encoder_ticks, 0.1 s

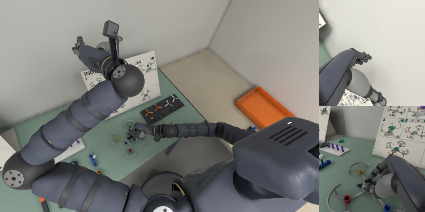R joints 36 15 -74 105 11 -40 75, 420 182 35, -7 66 -75, 89 37 25, 2, tips 15 35 124, 16 60 125, 7 45 63, -10 42 56, -22 42 51. L joints 100 52 -56 122 41 -102 153, 560 240 536, 90 -38 -20, -35 -92 18, 96, tips 15 12 123, 21 -106 124, 4 -106 125, -13 -107 122, -28 -104 102. Torso joints 718. Base. Camera 117 285 845, 45 -34 -83, -39 -91 16
2460,2222,1209,3239,2179,1588,2898,2,15,35,124,16,60,125,7,45,63,-10,42,56,-22,42,51,3180,2635,1409,3433,2516,884,3786,96,15,12,123,21,-106,124,4,-106,125,-13,-107,122,-28,-104,102,718,0,0,2048

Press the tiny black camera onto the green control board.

2473,2211,1200,3247,2169,1540,2886,0,16,44,121,17,51,122,7,45,62,-10,42,57,-21,42,51,3180,2635,1409,3433,2516,884,3786,96,15,12,123,21,-106,124,4,-106,125,-13,-107,122,-28,-104,102,718,0,0,2048
